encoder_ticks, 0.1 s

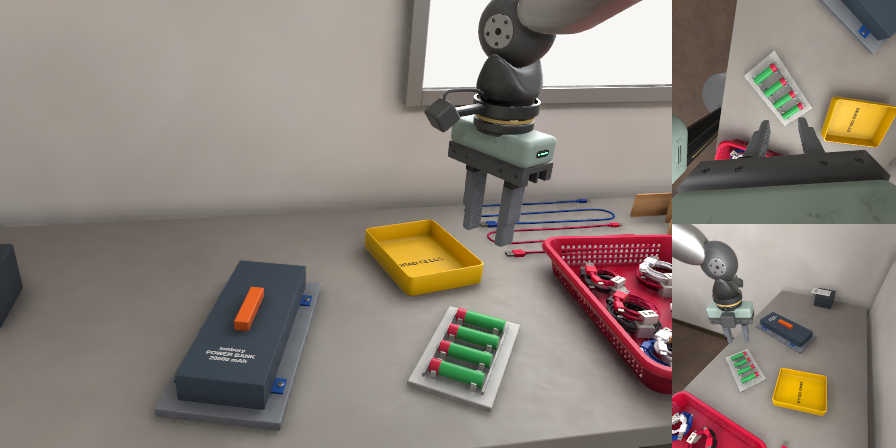R joints 51 17 -3 107 1 56 -79, 311 -378 996, 0 0 -100, 41 -91 0, 40. Torso joints 488. Camera 604 216 1301, -17 -89 -43, -98 17 3
2634,2241,2011,3270,2058,2683,1148,40,488

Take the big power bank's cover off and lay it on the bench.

2615,2302,2039,3186,2050,2706,1096,40,488
